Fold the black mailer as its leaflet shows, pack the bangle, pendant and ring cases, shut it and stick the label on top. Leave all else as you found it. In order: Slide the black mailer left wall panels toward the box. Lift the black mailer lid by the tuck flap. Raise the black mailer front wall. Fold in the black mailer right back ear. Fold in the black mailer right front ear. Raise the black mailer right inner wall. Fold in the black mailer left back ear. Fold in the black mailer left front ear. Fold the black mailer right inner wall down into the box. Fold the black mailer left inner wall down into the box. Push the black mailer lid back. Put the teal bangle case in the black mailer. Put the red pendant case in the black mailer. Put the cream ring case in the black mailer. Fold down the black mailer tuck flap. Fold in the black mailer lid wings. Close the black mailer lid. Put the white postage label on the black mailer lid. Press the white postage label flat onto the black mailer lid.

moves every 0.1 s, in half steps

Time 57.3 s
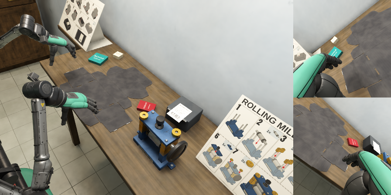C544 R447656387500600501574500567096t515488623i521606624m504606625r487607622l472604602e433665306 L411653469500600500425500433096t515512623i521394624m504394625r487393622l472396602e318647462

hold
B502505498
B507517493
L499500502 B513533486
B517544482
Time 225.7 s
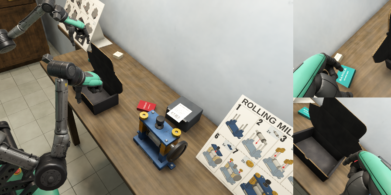C544 R454647407493600506559499581056t515499624i515596626m506544574r490541566l479539560e436668336 L426646500505600493408502461044t515491626i516412627m505452598r490460566l478461559e331647491

Lt501525497m500446538
Li506487497m501453517
Lm502473502
Lm501488499
Lt500501500
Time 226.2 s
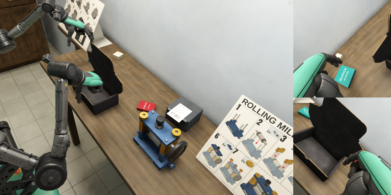C544 R454647407493600506559499581056t515499624i515596626m506544574r490541566l479539560e436668336 L426646500505600493408502461096t516512623i523395624m506395625r490460566l478461559e331647491

hold
hold
hold
L510508512504486505500t500499500
L521518523507474508500
L529526529510466512500i500500501
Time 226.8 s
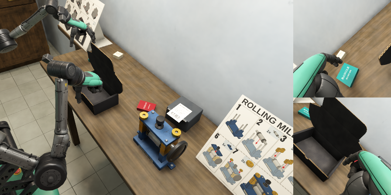C544 R454647407493600506559499581056t515499624i515596626m506544574r490541566l479539560e436668336 L428648503502600496413500451096t515511623i523394624m506394625r490460566l478461559e334646491

L530526531512466511500
L528526531512466511500
L528524531511466509500
L530524531510464512500
L530526531510464512500
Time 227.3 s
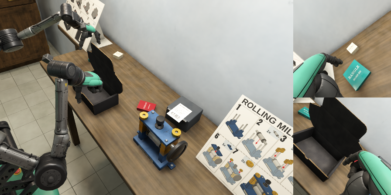C544 R454647407493600506559499581056t515499624i515596626m506544574r490541566l479539560e436668336 L436655511492600504432497426096t515511623i523396625m506394625r490460566l478461559e344643487

L530526531512466511500
L528526531511466509500
L528528529509468510500
L524532524509472510500
L518544518508480506500
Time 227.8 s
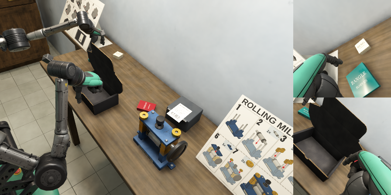C544 R454647407493600506559499581056t515499624i515596626m506544574r490541566l479539560e436668336 L442662518481598508455499411096t515511623i523396625m506394625r490460566l478461559e357637480

L509554510505488503500
L504542505
hold
hold
hold
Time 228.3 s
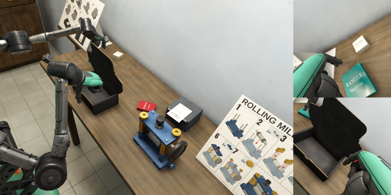C544 R454647407493600506559499581056t515499624i515596626m506544574r490541566l479539560e436668336 L443669519480598509458500409096t515511623i523396625m506394625r490460566l478461559e359639478

hold
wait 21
L498502499t500498501i501501500m500503500
L499520498500502500500t500500501i501499499m500501500
L500540500
L500546500500502500500
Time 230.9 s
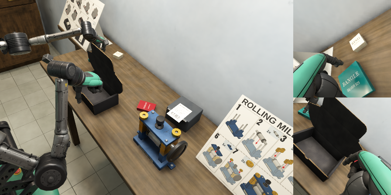C544 R454647407493600506559499581056t515499624i515596626m506544574r490541566l479539560e436668336 L443674519481598509457500410096t515511623i524400626m506395625r490460566l478461559e358641477

L500540500
L500534500
L500530500
L499520498
hold
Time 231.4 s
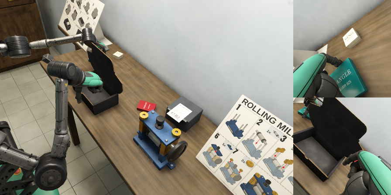C544 R454647407493600506559499581056t515499624i515596626m506544574r490541566l479539560e436668336 L443681519481598509457500410096t515511623i524399626m506395625r490460566l478461559e358644477

hold
Li500495498
Li500494498
Lt500491501i500502499m500506500
Lt500485501i500509500m500511500
Lt500486500i500512500m500512500
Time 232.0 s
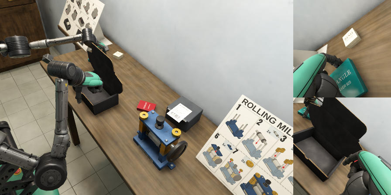C544 R454647407493600506559499581056t515499624i515596626m506544574r490541566l479539560e436668336 L443681519481598509456500410087t516503625i523401625m506401625r490460566l478461559e358645477

Lt499501500i500512500m500512500
Lt500497501i500501501m500501500
Lt500487501i500502501m500502500r500500497l501499498
Lt501475501i500503501m500503500
Li500507501m500507500r500500497l501499497
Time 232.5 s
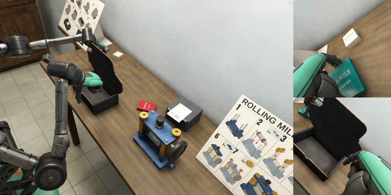C544 R454647407493600506559499581056t515499624i515596626m506544574r490541566l479539560e436668336 L443681519481598509456500410080t515499625i523404626m506404625r490460564l479460558e358645477

Li500510501m500511500r500500497
Li500511501r500500497l500500498
Lr500500497l500500498
Lr500500497l500500498
hold
L500498500r500499497l500499498
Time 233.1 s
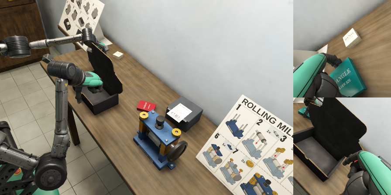C544 R454647407493600506559499581056t515499624i515596626m506544574r490541566l479539560e436668336 L443681519481598509456500410079t516498625i524405626m506404625r490460559l479460554e358645477

L500478500
L499454498
L494430493500504500500i499510501r500499498l500499498e494474516
L486424488500510500500e482478524
L472436475500520500500
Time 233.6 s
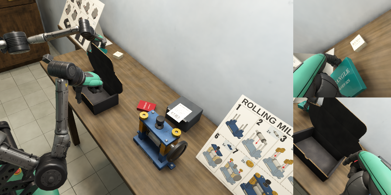C544 R454647407493600506559499581056t515499624i515596626m506544574r490541566l479539560e436668336 L441668518481598510452500412078t516498625i523405626m506405625r490458556l478458551e356641480

L457456461498530501500r499498499
L445474450499536502500
L442478446500540500500
L442482444500542500500
L442480444498542501500
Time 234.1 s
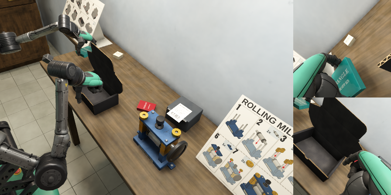C544 R454647407493600506559499581056t515499624i515596626m506544574r490541566l479539560e436668336 L428662505486598516426501432078t516498625i523405626m506405625r490457555l478458551e340647488

L444480444499540502500
L447482443499540502500e441504518
L454486438498540501500
L463490434496542501500
L474494428498542501500
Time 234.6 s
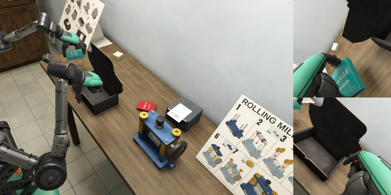C544 R454647407493600506559499581056t515499624i515596626m506544574r490541566l479539560e435668336 L417658490491598520407499462078t516498625i523405626m506405625r490457555l478458551e326649492

L483498424498540501500
L487500420498540501500
L489500420498540501500
L499498425498540501500
L513500431498540501500
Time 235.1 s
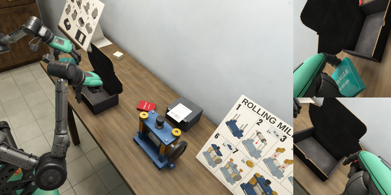C544 R454647407493600506559499581056t515499624i515596626m506544574r490541566l479539560e436668336 L415658471498598521400499496078t516498625i523405626m506405625r490457555l478458551e323652491

L534500440498542501500
L549502446500542500500
L558502449500540500500
L558500451500540500500
L560500451498540501500
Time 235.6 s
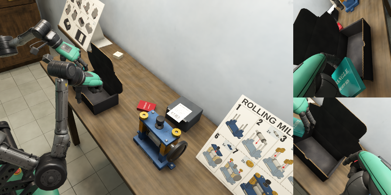C544 R454647407493600506559499581056t515499624i515596626m506544574r490541566l479539560e436668336 L427659458505598521405498532078t516498625i523405626m506405625r490457555l478458551e335652488

L560500451498540499500
L560502451499540498500
L561500453499540498500
L561500453499542498500
L561500453499540498500
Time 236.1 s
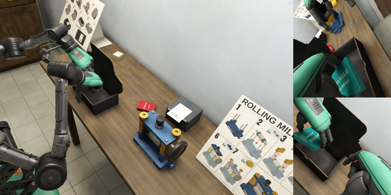C544 R454647407493600506559499581056t515499624i515596626m506544574r490541566l479539560e436668336 L443659445512598517422499563078t516498625i523405626m506405625r490457555l478458551e349650481

L560502451499540498500
L557500454500538500500
L537500470500526500500
L513498488499510498500
hold
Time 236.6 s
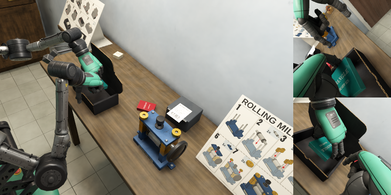C544 R454647407493600506559499581056t515499624i515596626m506544574r490541566l479539560e436668336 L453660437515598514438499578078t516498625i523405626m506405625r490457555l478458551e360646473

hold
hold
L506518505
L511538509
L509552510
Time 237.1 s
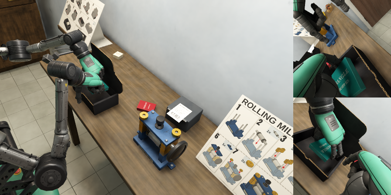C544 R454647407493600506559499581056t515499624i515596626m506544574r490541566l479539560e435668336 L454664439516598514437499578078t516498625i523405626m506405625r490457555l478458551e359648473

L506552505500502500500
L501552502
L500552500
L500546500
L498538501
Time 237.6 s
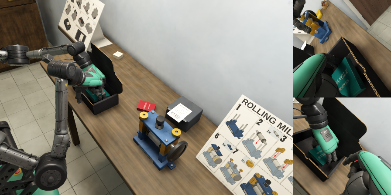C544 R454647407493600506559499581056t515499624i515596626m506544574r490541566l479539560e436668336 L455677439516598513438499578078t516498625i523405626m506405625r490457555l478458551e357654472

L498528501
L498522499
L499512498
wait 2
Lt500491500i500505500m500505500
Lt500501500i500499500m500500501
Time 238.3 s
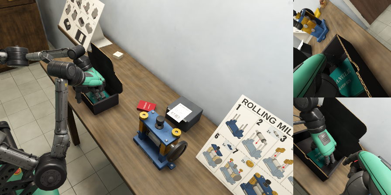C544 R454647407493600506559499581056t515499624i515596626m506544574r490541566l479539560e435668336 L454681439516598514438499578079t516499625i523405625m506405625r490457555l478458551e356656472

Lm500499500
Lt500501500i500498500m500498500
Lt500501500i500498500m500498499
Lt500502500i500497500m500497500
Lt500503500i500496500m500497500
L500500500
Lt500500501i500498500
hold
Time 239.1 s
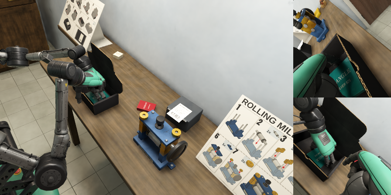C544 R454647407493600506559499581056t515499624i515596626m506544574r490541566l479539560e436668336 L454681439516598513438499578090t516504625i523399625m506400625r490457555l478458551e356656472

L500498500
L500494500i500501500
L500486500
L500472500t500501499i500501500r500501502l500501501
L500462500t500502499i500501500r500502504l500502504
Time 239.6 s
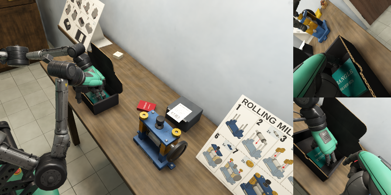C544 R454647407493600506559499581056t515499624i515596626m506544574r490541566l479539560e436668336 L454677439516598513438499578089t516503625i523400625m506400625r490457556l478459551e356655472

L500458500t500503499r501503505l501503504e509476508
L497446497r500501506l501501505
L494424495r500501503
L492426494r500500502l500500503
L494456495r500500502
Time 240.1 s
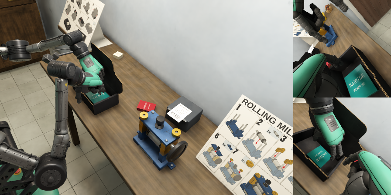C544 R454647407493600506559499581056t515499624i515596626m506544574r490541566l479539560e435668336 L453662438516598514438499578091t515506624i523401625m506400625r490460563l478461558e359648474

Lr500500502l500500502
Lr500500502
Lr500500502l501500501
hold
Rt500499500i501501499m500500504
Rt500495500i504505500m499505523
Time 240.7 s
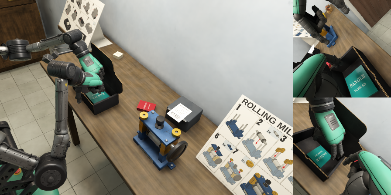C544 R454647407493600506559499581056t515498624i515596626m506544575r490541566l479539560e435668336 L453662438516598513438499578091t515506624i523401625m506400625r490460566l479461559e359647474

Rt500492499i506508499m498528544
Rt500491499i507508499m498551544
Ri505505499m499554527
Rm503537507
Rm502517500
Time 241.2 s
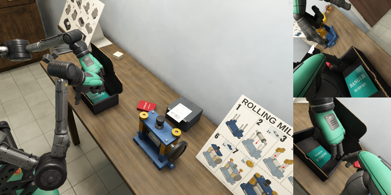C544 R454647407493600506559499581096t515488623i524606624m505600626r490541566l479539560e435668336 L453662438516598513438499578091t515506624i523401625m506400625r490460566l479461559e359647474

hold
R505502496t500502501i500497501m501496500 L494496502500496500500t500497500i500502500m500503500
R535514483499494498500t500508501i500492501m500489500e507486452 L472482512500484500500t500491500i500508500m500509500
R568528469498490499500t500511501i500489501m500488500e510470409 L447468524502470499500t500488500i500511500m500512500
R590536460498488499500t500513501i500488500m500490500e508456395 L432460531502460499500t499489500i500511500m500512500
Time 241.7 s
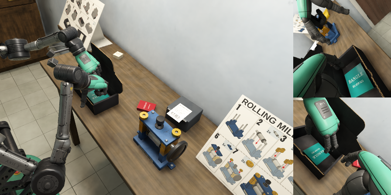C544 R460650404494600505556499583088t515494624i524597626m506596625r490541566l479539560e437666327 L448659441515598515430499572075t516498625i523408626m506408625r490460566l479461559e355648477

R593536462499486498500i500496499e500468425 L428458530502458501500t500497500i500501500m500502500
R592532472501486496500t500505499i500496500 L428458532502458501500t500483499i500508500m500508499r500500498l500500499
R589530490499486496500t500496499 L429460534502458501500t500497500i500504500m500503500r500500501l500500501
R585522520499486496500t500504501i500492501m500494500r500500498l500500499 L429458536502458501500i500503500r500500501
R581516547499486496500t500500499i500499500m500499500r500499500l500501500 L429458534501458502500i501500500l500500501
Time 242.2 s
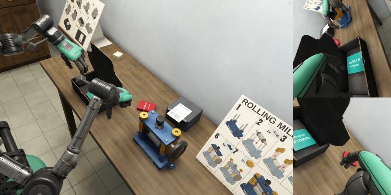C544 R483658399495600503546500589072t515502625i524589626m506589625r490541566l479539560e438660320 L430649449508597521409498542056t515488625i523417626m506416625r490460566l479461560e344647486

R580510566498486494500t500505500i500498500m500498500r500500499 L429458534501458502500t500502500
R578508573498486494500t501515499i500494500m500494499r500500498l500501498 L432460537502458501500
R577508577499486496500t500499500i500502500m500502500r500500501l500499500 L445466546502458501500
R577508575499488496500r500500501 L462474555502458501500e471466523
R572512572498488494500l500500501 L483486570502458501500e470458524
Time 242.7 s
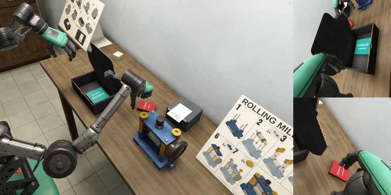C544 R504661416496600501535500594066t515507625i524588626m506588625r490540566l478539559e446652341 L415640460500597524400498507058t515490625i524416626m506416625r490460566l478461560e336642491

R564518567498488494500 L497494582502458501500e476466518
R546534549l501500500 L507498588502458501500e488480508
R528548529499496496500 L509498587502458501500
R510536512 L509498587502458501500
R501514504 L509500587502460501500
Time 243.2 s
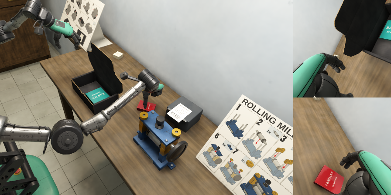C544 R514669426499600499529501596071t515504625i524590626m506590625r490540566l479539559e447645353 L416640481490597523405497470058t515490625i524416626m506416625r490460566l478461560e332636494

R498498501502500499500 L515504585504460499500
L522508579504458499500
L537518568504458499500
R500500500 L551528558504458501500
L561536551504460501500
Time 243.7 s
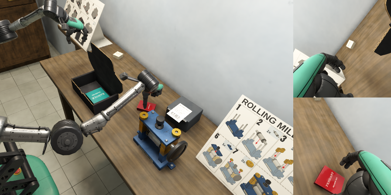C544 R514669426499600500529500596071t515504625i524590626m506590625r490540566l479539559e447646353 L423643500482596520421498438058t515490625i524416626m506416625r490460566l478461560e339634492

L564538548504460499500
L566540547504460499500
L563536544504462499500
L542524527502476499500
L517508509502490499500
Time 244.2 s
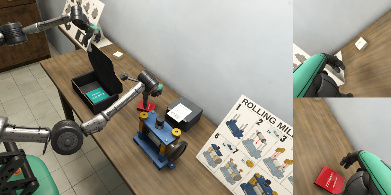C544 R514670426499600500529500596071t515504625i524590626m506590625r490540566l479539559e447646353 L438652511475596514445498417058t515490625i524416626m506416625r490460566l478461560e354632483

hold
L499498498
hold
hold
hold
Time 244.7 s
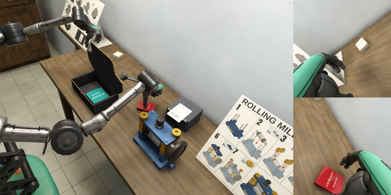C544 R514669426499600500529500596071t515504625i524590626m506590625r490540566l479539559e447646353 L438652511475596515445499416058t515490625i524416626m506416625r490460566l478461560e355632483

R500496500 L501500498
hold
hold
R499500498 L500500500
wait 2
R501520502500498500500
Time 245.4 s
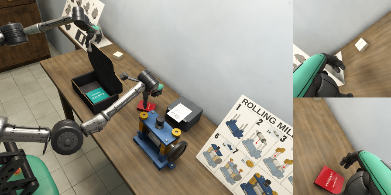C544 R514669426499600500529500596071t515504625i524590626m506590625r490540566l479539559e447645353 L438652511476596515445499416058t515490625i524416626m506416625r490460566l478461560e355632483

R499540504
R499548502500498500500
R500538500
R500534500
R498532501
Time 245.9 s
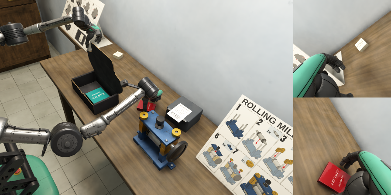C544 R515679427499600500528500596071t515504625i524590626m506590625r490540566l479539559e446649353 L438652511476596515445499416058t515490625i524416626m506416625r490460566l478461560e355632483

R498522501
hold
hold
hold
Rt500503500i500496500m500494500
Rt500509500i500490500m500489500
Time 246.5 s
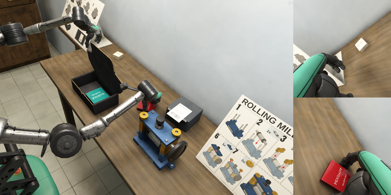C544 R514681427499600500528500596067t515505625i524588626m506587625r490540566l479539559e446650353 L438652511476596515445499416058t515490625i524416626m506416625r490460566l478461560e355632483

Rt500510500i500489500m500488500
Rt500509500i500489500m500488500
Rt500509500m500495500
Rt500501500i500499500m500499500
Rt501509499i500497499m500497499r500500498l500500499
Rt501516498i499494499m500493498r500500497l500500497
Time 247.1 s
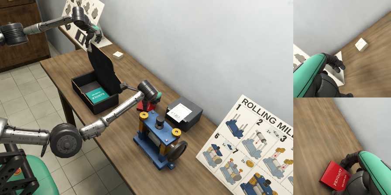C544 R514681427499600500528500596052t515511625i524578626m506578625r490540566l479539559e446650353 L438652511476596515445499416058t515490625i524416626m506416625r490460566l478461560e355632483

Rt501518498i499492499m500492498l501500497
Rt501520497i499489499m500489498r500500497
Rr500500497l501501497
Rm499489498
Ri499489498r500500497l500500498
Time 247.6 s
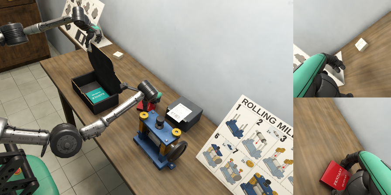C544 R514681427499600500528500596049t515513625i524577626m506576625r490540561l479540554e446650353 L438652511476596515445499416058t515490625i524416626m506416625r490460566l478461560e355632483

R499496498r500500497l500500498
R499478498
R499454498
R496432493i499491499r499501498l500501499
R489424483500502500500
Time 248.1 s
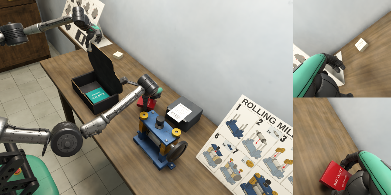C544 R514672426499600500528500596049t515513625i523576626m506576625r490541558l479540552e447648353 L438652511476596515445499416058t515490625i524416626m506416625r490460566l478461560e355632483

R475434457500508500500
R460448435500514500500r500501499l500501499
R449462415498518501500
R444466410498518501500
R438472412498520501500r500502499
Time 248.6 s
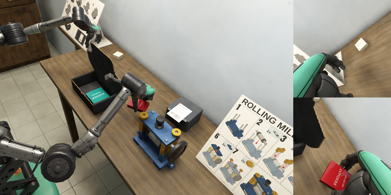C544 R503661408500600500540500591049t515513625i523576626m506576625r490542556l478541551e445653335 L438652511475596515445499416058t515490625i524416626m506416625r490460566l478461560e355632483

R431476423499520502500
R417482447499518502500
R405490474499518502500
R394498496499518502500
R394500509499520502500
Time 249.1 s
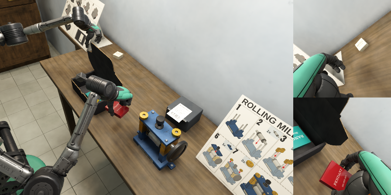C544 R480658400500600500555500584049t515513625i523576626m506576625r490543556l478541551e439659319 L438652511475596515445499416058t515490625i524416626m506416625r490460566l478461560e355632483

R402502529499520502500
R415502551499520502500t500520496
R430502573500520500500
R441504589500520500500
R446504598501518502500
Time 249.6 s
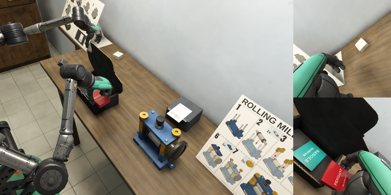C544 R461659416499600500569501573048t515513624i523576626m506576625r490543556l478541551e439662329 L438652511475596515445499416058t515490625i524416626m506416625r490460566l478461560e355632483

R448502599501518502500
R446502600500518500500
R450502592500518500500
R466502560500512500500
hold
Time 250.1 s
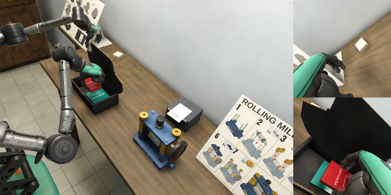C544 R451660436499600499578502563048t515513624i523576626m506576625r490543556l478541551e439662352 L438652511476596515445499416058t515490625i524416626m506416625r490460566l478461560e355632483

hold
hold
hold
R506520505
R509540510
